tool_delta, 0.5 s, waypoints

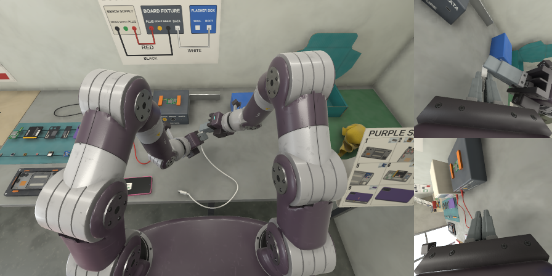R -12 604 477, -67 66 33, 71 70 3, 6. L -17 612 439, 51 54 67, 71 -70 3, 11. Base. Head -3 54. Camera 716, 0 81 58, 100 0 0

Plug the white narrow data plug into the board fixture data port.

R500500500500500500544 L500500500500500500489 B500500500 E501500
